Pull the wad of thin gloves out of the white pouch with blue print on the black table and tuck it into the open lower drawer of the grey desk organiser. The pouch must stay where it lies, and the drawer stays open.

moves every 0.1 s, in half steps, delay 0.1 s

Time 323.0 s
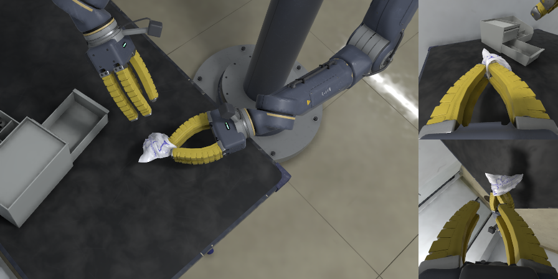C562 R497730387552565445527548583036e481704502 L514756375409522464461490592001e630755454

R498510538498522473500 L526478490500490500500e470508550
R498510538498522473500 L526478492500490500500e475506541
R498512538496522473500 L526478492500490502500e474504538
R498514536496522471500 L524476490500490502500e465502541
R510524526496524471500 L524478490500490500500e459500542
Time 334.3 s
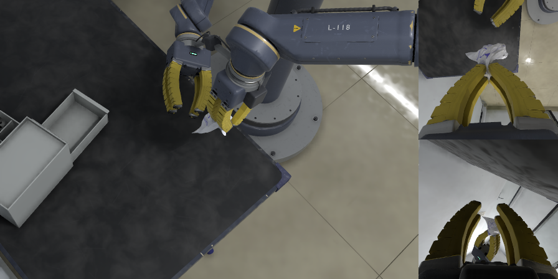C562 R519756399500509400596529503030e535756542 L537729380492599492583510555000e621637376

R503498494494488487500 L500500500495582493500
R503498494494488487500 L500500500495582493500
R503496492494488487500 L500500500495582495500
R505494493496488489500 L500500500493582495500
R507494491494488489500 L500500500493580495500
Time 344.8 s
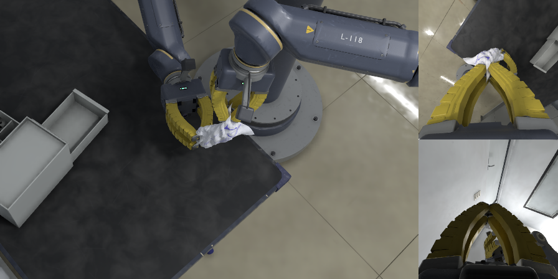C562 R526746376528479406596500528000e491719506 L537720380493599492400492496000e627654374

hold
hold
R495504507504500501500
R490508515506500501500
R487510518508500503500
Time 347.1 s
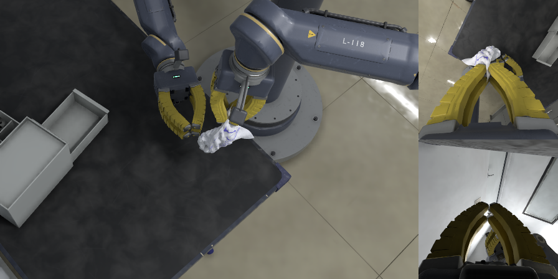C562 R522750383528490404596500528013e484719515 L537720378491599494401492513000e628656374

R506494499 L499500492500524500500
R504494499 L497500491500526500500
R504496499 L497500491498526500500
R507494497 L495500491498524500500
R506494499 L497500491500524500500
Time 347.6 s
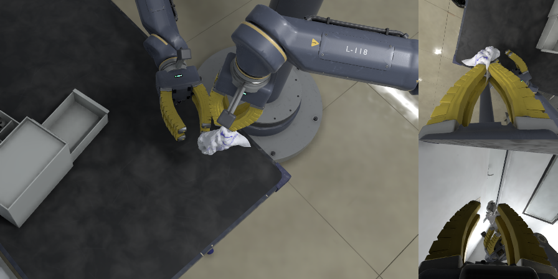C562 R524748383528490404596500528033e485720515 L536720375491599495407493536000e628658374

R506496499 L497500491500522500500
R502498500 L499500494500514502500
hold
hold
hold
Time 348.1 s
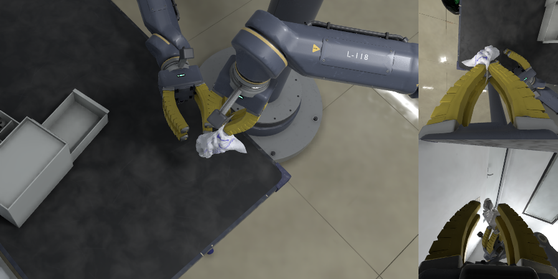C562 R524747382528490404596500528033e485720515 L536720374489599497412492546000e629660374

hold
R504502488
R509502479
R512504474
R512504476
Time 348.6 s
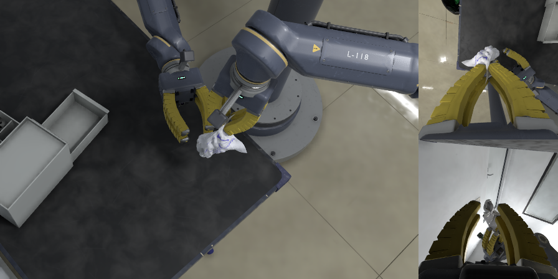C562 R526748379528489405596500528033e487720512 L536720374489599497411492546000e629660374

R508502477
R508500477
R505498479
R505498479
R507498479
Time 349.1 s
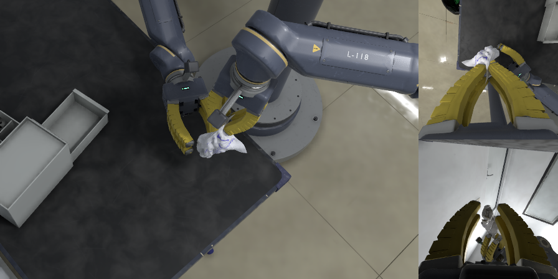C562 R528748374528490405596500528033e490718506 L536720374489599497411492546000e629660374

R505498481
R504498488
hold
hold
hold
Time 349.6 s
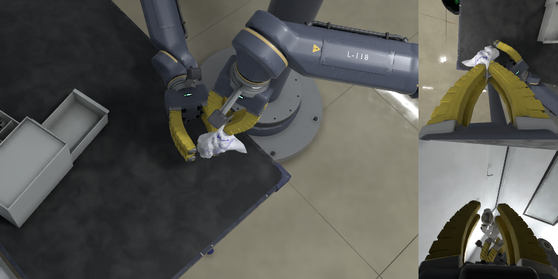C562 R529748371528490405596500528033e492718503 L536720374489599497411492546000e629660374

R500500500500500500467
hold
hold
hold
hold
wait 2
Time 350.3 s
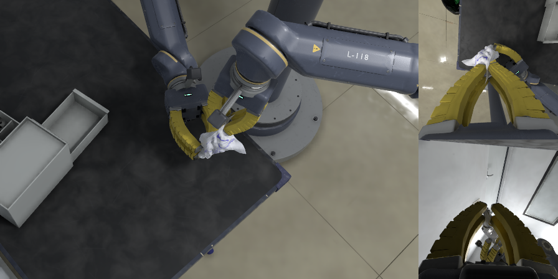C562 R529748371528490405596500528002e492718503 L536720374489599497411492546000e629660374

hold
hold
hold
hold
R493502509
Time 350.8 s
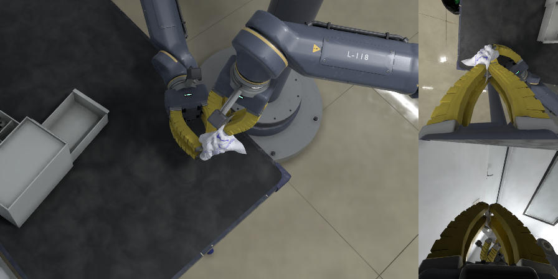C562 R529748371528490405596500528000e492718503 L536720374489599497411492546000e629660374

R485506516
R480508521
R483506520
R482508522 L500498500
R480508521
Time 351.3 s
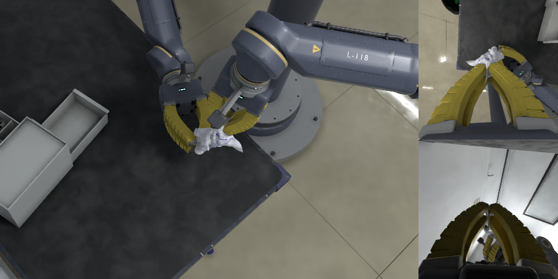C562 R525749375528490405596500528000e488718507 L536720374489599497411492546000e629660374

R480510521
R480510521
R480510523
R482510522
R485510516
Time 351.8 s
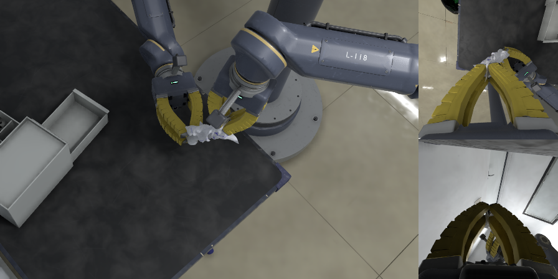C562 R520750380528489405596500528000e485718512 L536721374489599497412492546000e628660374

hold
hold
hold
hold
R490504511
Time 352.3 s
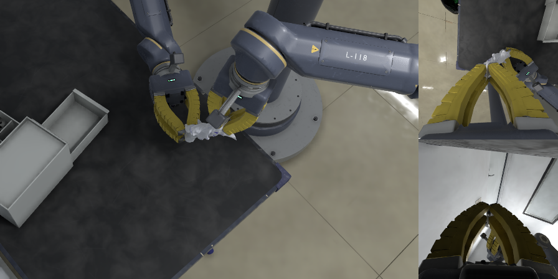C562 R520750381528489405596500528000e484718512 L536720374489599497412492546000e628660374

R485504518
R480504521
R480506523
R478508523
R478508525 L503492494498500500500
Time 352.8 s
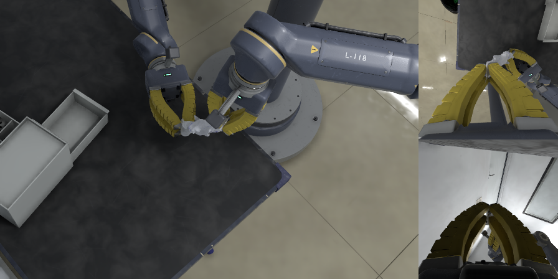C562 R516750385528489405596500528000e481717516 L536721375489599498412492546000e628660374

R478508525
R478510525
R483512520 L505490493498498500500
hold
R489510508
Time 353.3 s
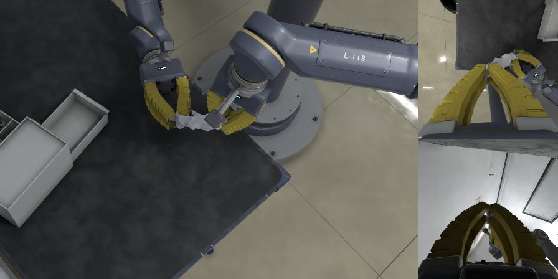C562 R514749388529489405596500529000e479717519 L536721375490599498412492547000e628660374

R489510508
hold
R488510512
R483510516
R481512517
R481512517
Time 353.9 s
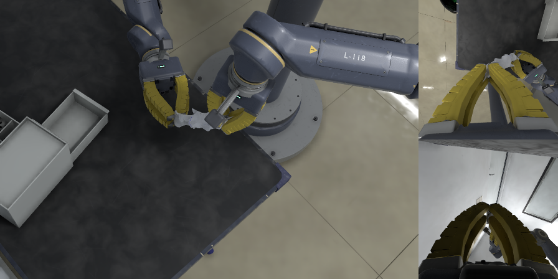C562 R513750390528490405596500528000e478716520 L536721374490599498412492547000e628660374

R483512518
R490500513
R493500509
R493500509
hold
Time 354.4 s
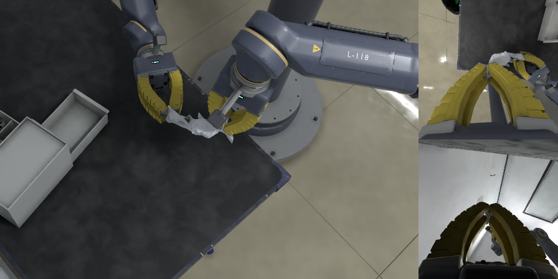C562 R510751393528490404596500528000e476716523 L536720374490599497412492546000e629659374

R500498502
hold
hold
hold
hold
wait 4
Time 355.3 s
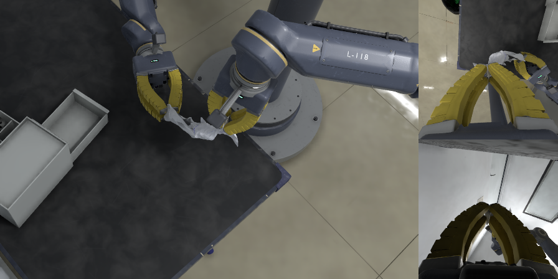C562 R510751393528490405596500528000e476716523 L536720374490599497412492546000e628659374

hold
hold
hold
hold
hold
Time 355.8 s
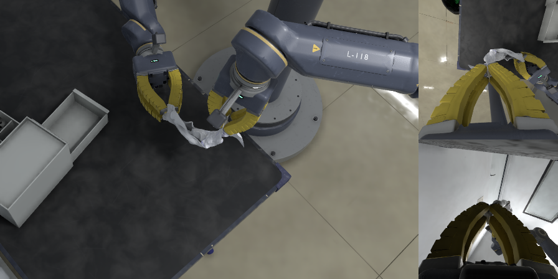C562 R510751393528490405596500528000e476716523 L536720374490599497412492546000e628659374

hold
hold
hold
hold
hold
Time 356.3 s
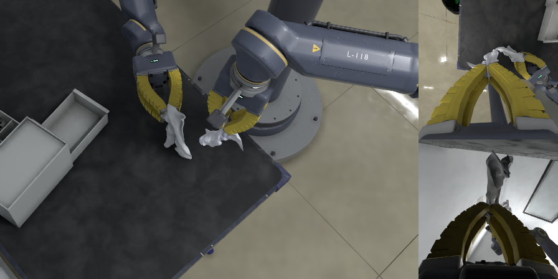C562 R510751393528490405596500528000e476716523 L536720374490599497412492546000e628659374

hold
hold
hold
hold
hold
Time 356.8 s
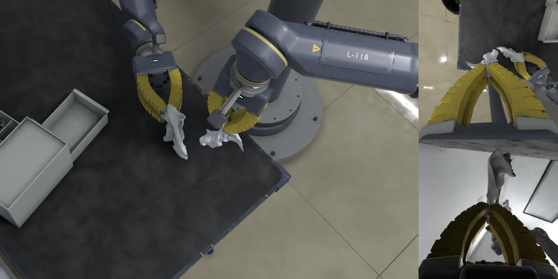C562 R510751393528490405596500528000e476716523 L536720374490599497412492546000e628659374

hold
hold
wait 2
R490482500508504513500 L498506500497508506500
R479464503514508525500 L496510497494516509500
R477462504514508525500 L498508498494516509500
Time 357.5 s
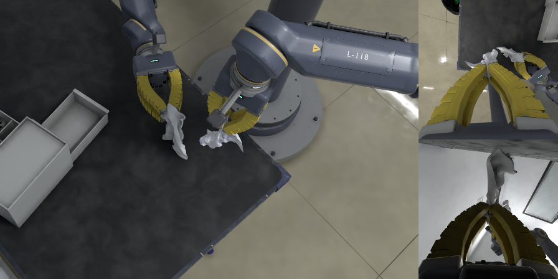C562 R509749393526494404596505526000e474716527 L536721374487599496413491549000e630661374

R487478504510504516500 L498504498497510508500
R491484503506502511500 L498504500497506506500
R494484501504502511500e509520520 L498504500497506504500
R500482498504502511500 L498502500497508504500
R496482497504502511500 L500504498497508504500
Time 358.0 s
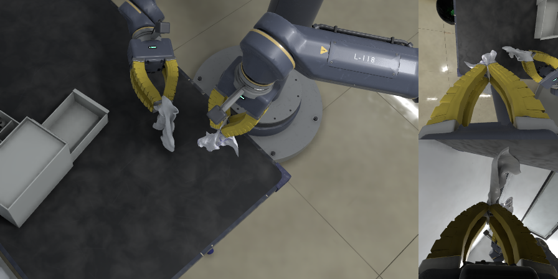C562 R506742393523506403596517524000e476721534 L535722373481598494419488558000e633664374

R491478505508504513500e595598529 L500506498497508506500
R478472509511506520500e598590522 L498508500497512508500
R472470508514510527500e576560506 L496508499494516509500
R469460503515510531500e547530487 L496510497492518511500
R469456503517510531500e542520476 L496512497492520513500
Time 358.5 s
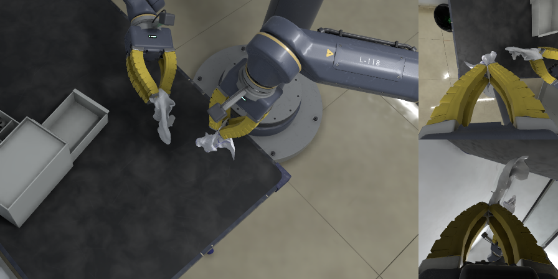C562 R501735395516520403592532522000e494738537 L535724373474596493427486567000e636668375

R465462505522508530500e527508470 L498512498494522513500
R461476504524506526500e509496467 L496512499494522513500
R457482503525502524500e495484467 L494512497492522513500
R457484503525500524500e481476469 L496512497492520515500
R455482503523500524500e481474467 L492518499494520513500
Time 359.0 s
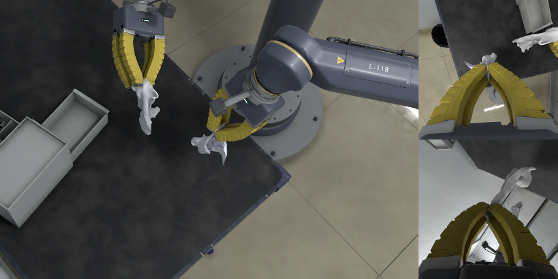C562 R491728396505541409583548527000e495736529 L534727373462592493443483580000e643674376

R457482503525502524500e486474463 L486524500494518511500
R459484504525502524500e481470465 L482528501494518511500
R457482503524502526500 L482528501494518513500
R455484505525502524500 L484526499492518513500
R455484503525500522500 L484528501492518511500
